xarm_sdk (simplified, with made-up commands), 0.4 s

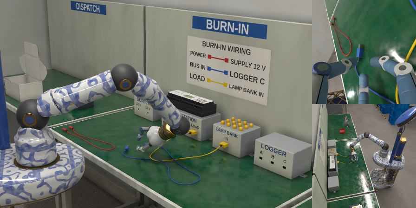R 490 183 850, -44 72 -54, 28 -46 -84, 28, tips 0 -22 147, 19 11 146, -19 11 146. Base. Camera 77 -1483 1572, 26 92 -30, 96 -28 0
arm.set_servo_cartesian([489.7, 183.3, 850.0, -122.4, -0.1, 31.3])
arm.set_gripper_position(167)
arm.move_thumb(0.0, -22.2, 146.5)
arm.move_index(18.8, 10.6, 146.5)
arm.move_middle(-19.3, 10.7, 146.4)
base.move(0.0, 0.0, 0.0)

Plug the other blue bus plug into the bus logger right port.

arm.set_servo_cartesian([463.1, 183.1, 856.0, -123.4, -0.1, 16.4])
arm.set_gripper_position(91)
arm.move_thumb(0.0, -17.3, 146.4)
arm.move_index(14.8, 9.0, 146.4)
arm.move_middle(-15.2, 9.1, 146.2)
